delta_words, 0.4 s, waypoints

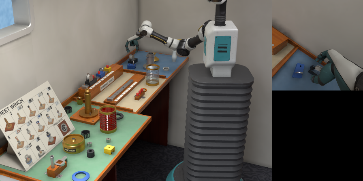R -26 991 2854, 0 100 0, -90 0 43, 50, tips 15 14 125, 24 79 126, 6 79 125, -10 40 66, -22 39 59. Base. Camera 1113, 0 42 91, 100 0 0

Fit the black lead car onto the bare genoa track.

R left 1 down 71 away 62 ccw 1 open 1t500501500i500500500m500500500r500500501l500500500 B500500500
